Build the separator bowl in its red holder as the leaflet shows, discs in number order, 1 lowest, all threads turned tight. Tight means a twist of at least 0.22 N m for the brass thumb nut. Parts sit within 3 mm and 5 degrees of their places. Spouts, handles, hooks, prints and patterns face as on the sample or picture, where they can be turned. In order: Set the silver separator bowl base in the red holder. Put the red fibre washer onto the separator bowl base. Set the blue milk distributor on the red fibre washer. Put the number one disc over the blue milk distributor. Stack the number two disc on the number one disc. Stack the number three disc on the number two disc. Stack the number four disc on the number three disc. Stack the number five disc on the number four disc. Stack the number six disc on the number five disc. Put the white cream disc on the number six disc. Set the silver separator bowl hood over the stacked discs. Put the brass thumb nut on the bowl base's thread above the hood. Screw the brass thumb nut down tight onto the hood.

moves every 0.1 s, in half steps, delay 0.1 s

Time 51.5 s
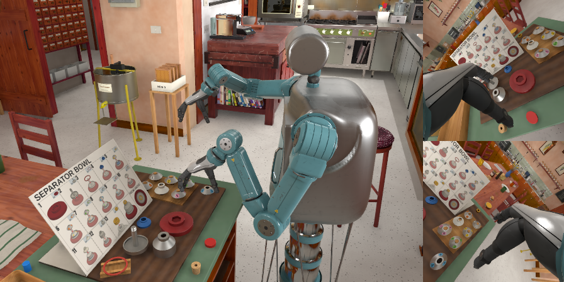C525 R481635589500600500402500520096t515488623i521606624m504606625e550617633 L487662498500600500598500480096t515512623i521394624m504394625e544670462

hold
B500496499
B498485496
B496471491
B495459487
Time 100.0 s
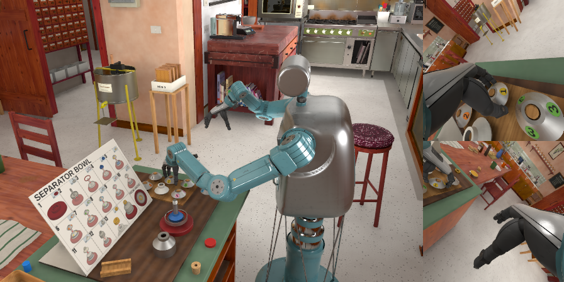C525 R508670647500600500405500530096t515488623i521606624m504606625e574662683 L452711592500600500553500415060t515491624i521416626m504416625e508675517

Lt500493500i500504500m500503500
Lm500504500
hold
hold
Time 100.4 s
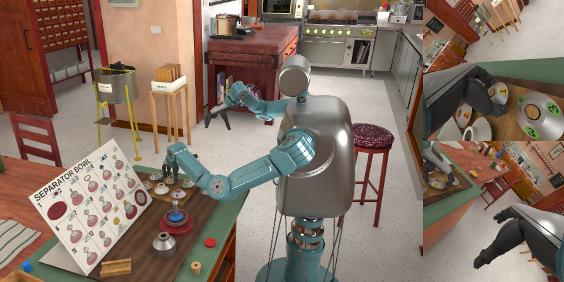C525 R508670647500600500405500530096t515488623i521606624m504606625e574662683 L452711592500600500553500415059t515490625i522417626m504416626e508675517

L500478500500504500500
L500452500500508500500
L500426496500514500500
L502412487498518499500
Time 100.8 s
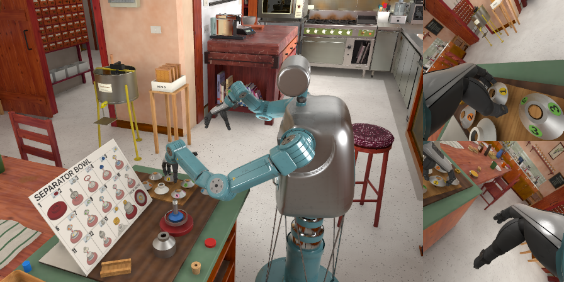C525 R508670647500600500405500530096t515488623i521606624m504606625e574662683 L452706592500600500550501414058t515490625i522417625m504416626e507673517

L505410469498520499500
L506418447500520500500
L510438427501524498500
L513460412501528498500
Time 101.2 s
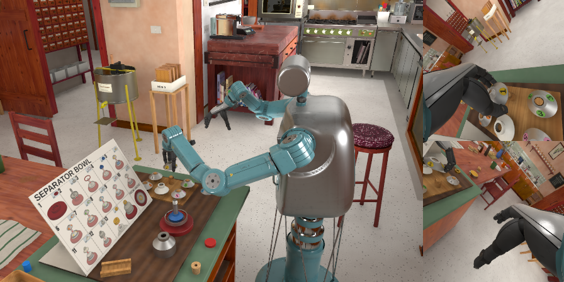C525 R508670647500600500405500530096t515488623i521606624m504606625e574662683 L453687586499600500538500407058t515490625i522417625m504416626e502666512

L514482402500528500500
L514494397498524499500
L515500398499520497500
L515502398499520497500
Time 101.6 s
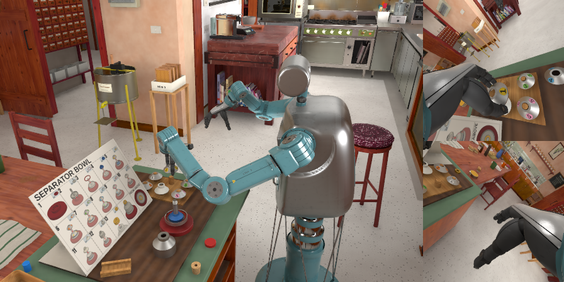C525 R508670647500600500405500530096t515488623i521606624m504606625e574662683 L456682566499600500519500402058t515490625i522417625m504416626e503666498

L514502395498520499500
L514502397500520500500
L514502397500520500500
L514502400499520497500
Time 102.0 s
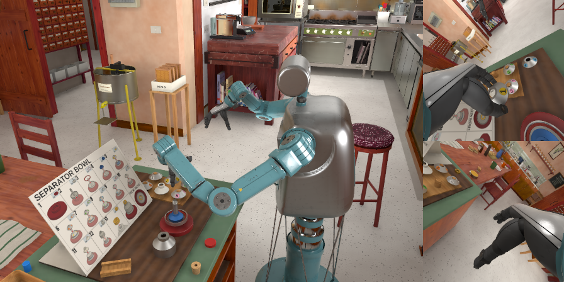C525 R508670647500600500405500530096t515488623i521606624m504606625e574662683 L460682541499600501502501400058t515490625i522417625m504416626e509667479

L513508408499520497500
L511516420498520499500
L508524444498516499500
L505530469500510500500
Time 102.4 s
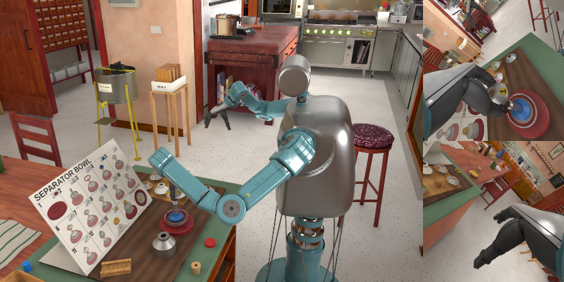C525 R508670647500600500405500530096t515488623i521606624m504606625e574662683 L462684524500600500489500401058t515490625i522417625m504416626e512666471

L502522487
hold
L500502500498500499500
hold
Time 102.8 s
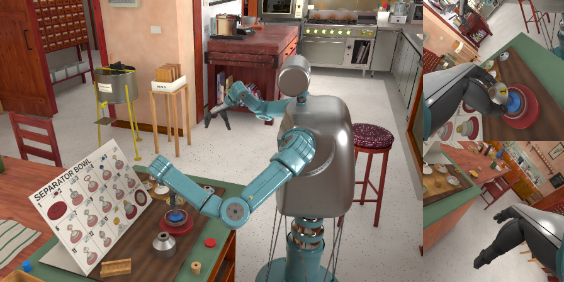C525 R508670647500600500405500530096t515488623i521606624m504606625e574662683 L463688520500600501485501401058t515490625i522417625m504416626e514667469

hold
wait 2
L502506501
L502514501
L501518498
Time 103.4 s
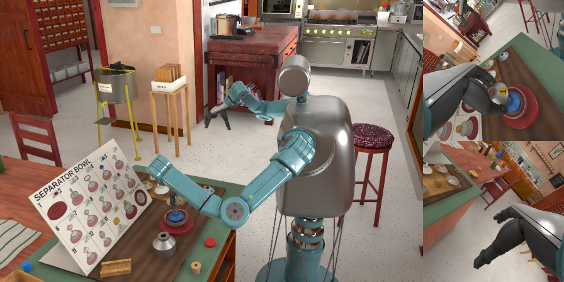C525 R508670647500600500405500530096t515488623i521606624m504606625e574662683 L463688520500600500484500401058t515490625i522417625m504416626e514667469

L500520500
L500528500
L500538500
L500546500
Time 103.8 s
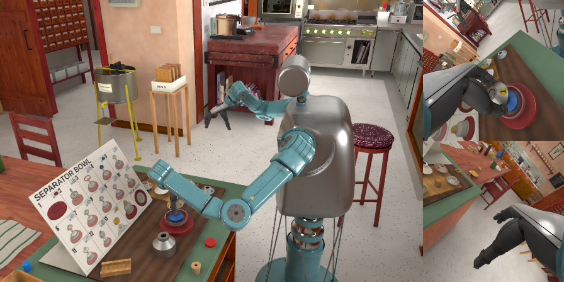C525 R508670647500600500405500530096t515488623i521606624m504606625e574662683 L463693520500600500484500401058t515490625i522417625m504416626e516669468

L500548500
L500538500
L500526500
L500512500
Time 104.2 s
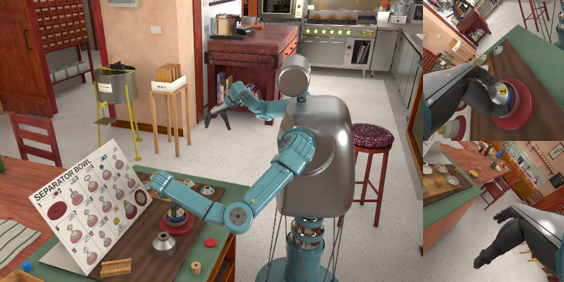C525 R508670647500600500405500530096t515488623i521606624m504606625e574662683 L463703520500600500484500401058t515490625i522417625m504416626e518672469

L500504500
hold
hold
Lt500497500i500502500m500502500
L500500500500498500500t500499500i500501500m500501500
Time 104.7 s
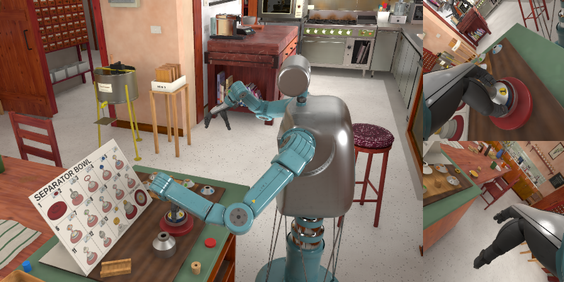C525 R508670647500600500405500530096t515488623i521606624m504606625e574662683 L463704520500600500484500401059t515490625i522417625m504416626e518673469

Lt500501500i500499500m500499500
Lt500502500i500498500m500498500
L500496500t500502500i500497500m500497500
L500490500500498500500t500503500i500497500m500497500
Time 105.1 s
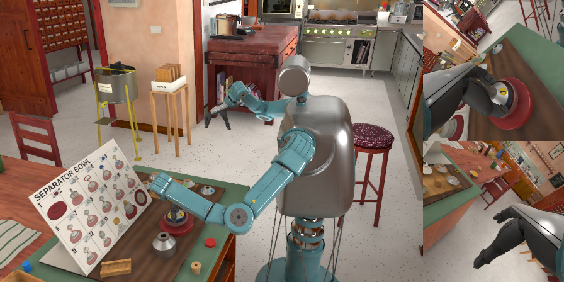C525 R508670647500600500405500530096t515488623i521606624m504606625e574662683 L463704520500600500485500401062t515492625i522416625m504415626e518673468

L500476500500490500500t500505500i500494500m500494500
L500458500500484500500
L500438500500476500500
L500422500500468500500
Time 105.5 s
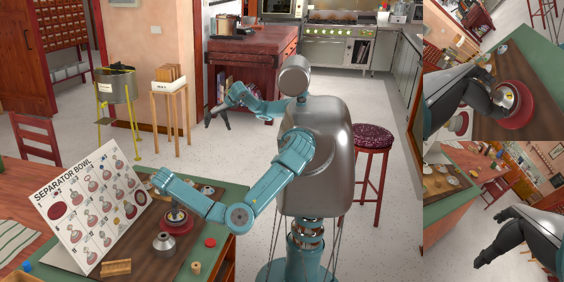C525 R508670647500600500405500530096t515488623i521606624m504606625e574662683 L463697520500600500494500400072t515497625i522410626m504409626e519671467

L498416504500466500500
L496422512500466500500
L493448532500464500500
L486474554500464500500
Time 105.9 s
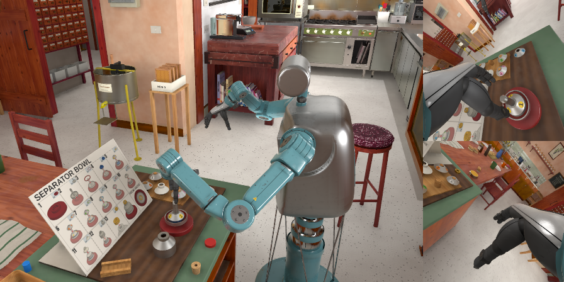C525 R508670647500600500405500530096t515488623i521606624m504606625e574662683 L463681521500600500520500402073t515497625i522409626m504409626e517667465

L484492568502464501500
L482502576502464501500
L479508581500464500500
L476512584500466500500
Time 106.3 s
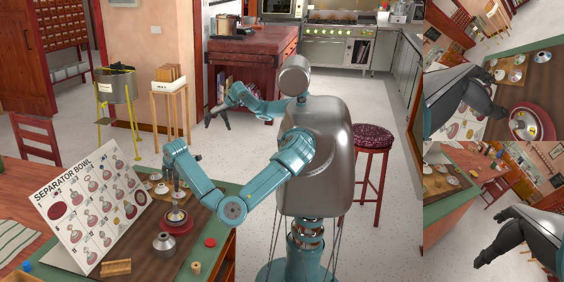C525 R508670647500600500405500530096t515488623i521606624m504606625e574662683 L459679536500600500545500411073t515497625i522409626m504409626e513668471

L470514581502466501500
L466514577502464501500
L461512574500464500500
L453514571500464500500
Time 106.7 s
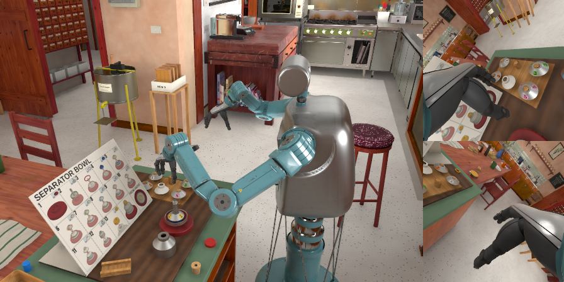C525 R508669647500600500405500530096t515488623i521606624m504606625e574662683 L452682553500600500567500426073t515497625i522409626m504409626e507669485

L447514565501464503500
L443514561501464503500
L435514557500464500500
L432516555500466500500
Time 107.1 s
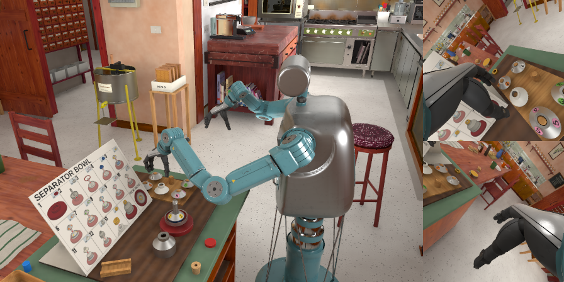C525 R508669647500600500405500530096t515488623i521606624m504606625e574662683 L440685567500600500584500446073t515497625i522409626m504409626e503667502

L440516548499466502500
L449520539499464502500
L456532534501466503500
L461548529502468501500
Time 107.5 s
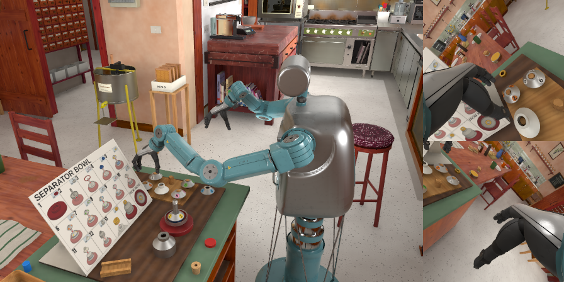C525 R508669647500600500405500530096t515488623i521606624m504606625e574662683 L428689577500600500595500470073t515497625i522409626m504409626e501660519

L474550516500474500500
L488542505499482502500
L497526501
hold
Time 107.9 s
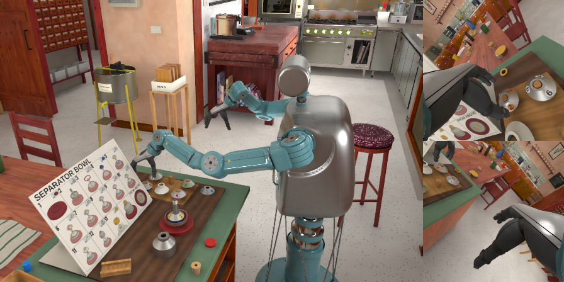C525 R508670647500600500405500530096t515488623i521606624m504606625e574662683 L423698581500600500599500486073t515497625i522409626m504409626e502657529

hold
hold
hold
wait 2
L500522500
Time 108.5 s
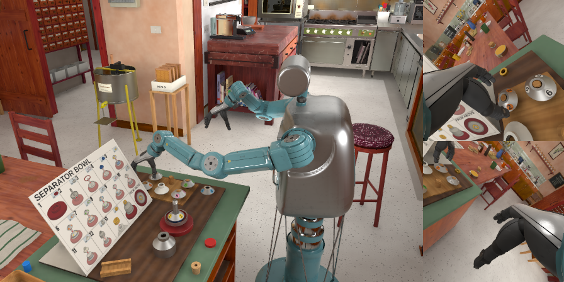C525 R508670647500600500405500530096t515488623i521606624m504606625e574662683 L423698581500600500599500486073t515497625i522409626m504409626e502658529

L500542500
L500548500
L499542502
L500536500
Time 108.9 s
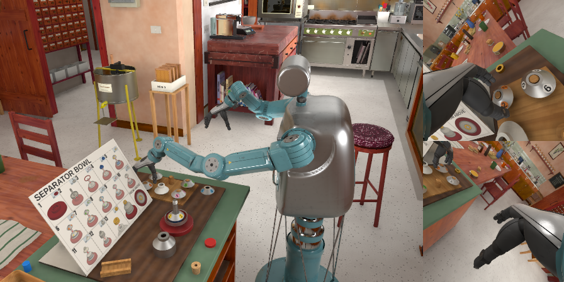C525 R508670647500600500405500530096t515488623i521606624m504606625e574662683 L423707581500600500599500486073t515497625i522409626m504409626e504660530

L500526500
L500514500
hold
hold
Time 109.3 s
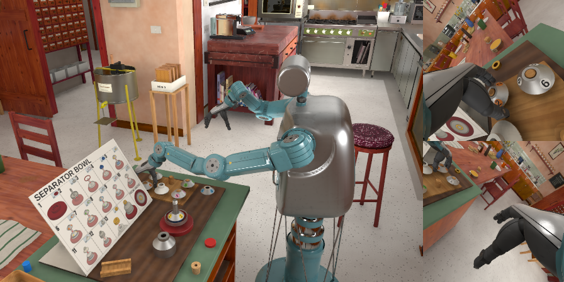C525 R508670647500600500405500530096t515488623i521606624m504606625e574662683 L423711581500600500599500486073t515497625i522409626m504409626e504661531

hold
Lt500496500i499505500m500505500
L498500499
Lt500496500
Lt500496500i500504500m500505500
Lt500496500i500504500
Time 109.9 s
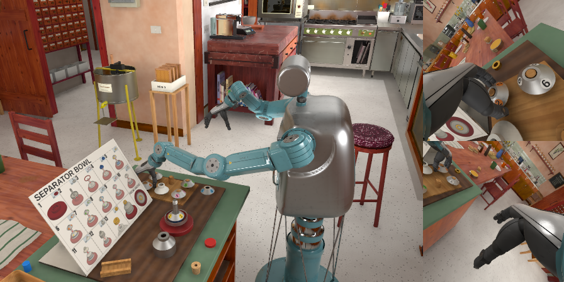C525 R508670647500600500405500530096t515488623i521606624m504606625e574662683 L423711581500600500599500486065t515494625i521414626m504413626e504661531

Lt500496500
Lt500498500i500501500m500501499
Lt500495500i500503500m500501499
Lt500494500
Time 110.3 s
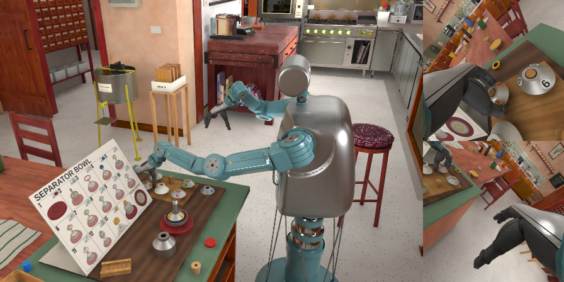C525 R508670647500600500405500530096t515488623i521606624m504606625e574662683 L423711581500600500599500486060t515492625i521416626m504416626e504661531

Li500504500m500503500
Lt500494500i500505500
hold
hold
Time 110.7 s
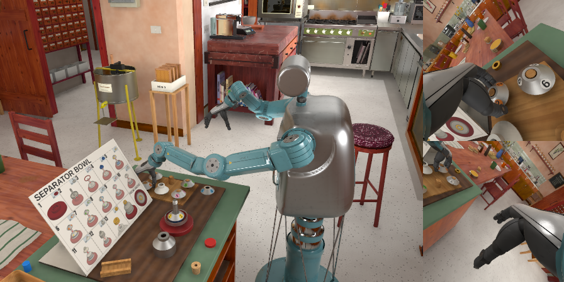C525 R508670647500600500405500530096t515488623i521606624m504606625e574662683 L423711581500600500599500486059t515491625i521417626m504417625e504661531

L500478500501502498500
L500452500501504498500
L502426496500508500500
L508412493500510500500
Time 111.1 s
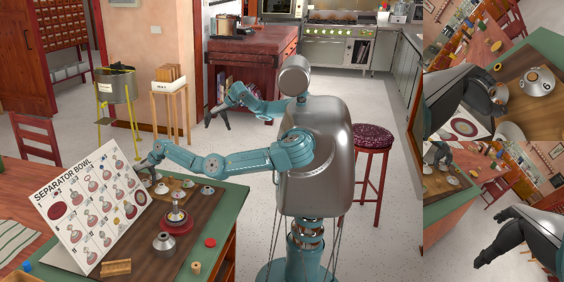C525 R508670647500600500405500530096t515488623i521606624m504606625e574662683 L423706581500600500599500485059t515491625i521417626m504417625e503660530

L519408480500512500500e483492453
L532416467500514500500
L550440449498516499500
L564462436499516497500
